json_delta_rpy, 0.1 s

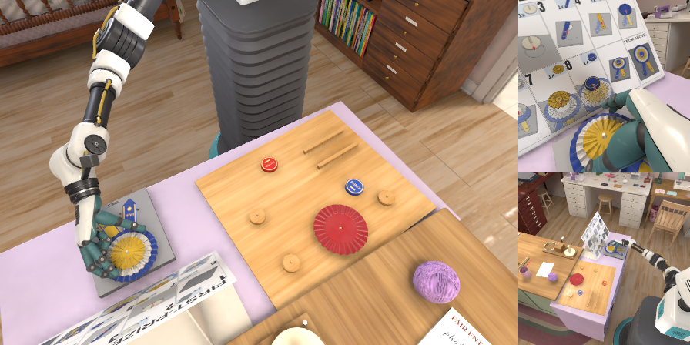R 536 -632 45, 59 46 -66, 67 -74 8, 94, tips 15 -8 124, 23 101 126, 6 102 126, -10 40 62, -22 40 56. Base. Camera 883 -484 693, -49 26 -84, 49 87 -2

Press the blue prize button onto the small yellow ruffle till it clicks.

{"arm": {"position": {"x": -1.3, "y": 0.3, "z": 4.9}, "ring": {"ring_x": 0.0, "ring_y": -0.1, "ring_z": 0.9}, "little": {"little_x": 0.2, "little_y": -0.1, "little_z": 1.2}}}
